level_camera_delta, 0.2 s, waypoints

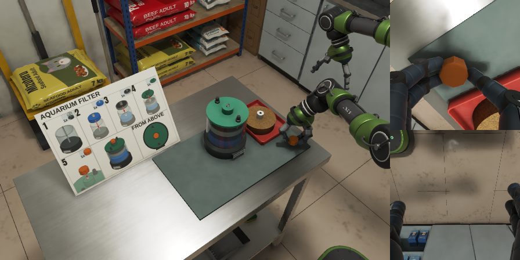R 545 829 1043, 0 100 0, -65 0 76, 126, tips 0 -75 146, 12 74 147, -12 74 147. L 364 916 791, 0 100 0, -100 0 3, 27, tips 0 22 145, 12 -22 147, -12 -21 146. Base. Camera 966, 0 74 67, 100 0 0

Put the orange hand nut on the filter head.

R500500500500500500500 L504436499500489500485t500492498i500508498m500504499
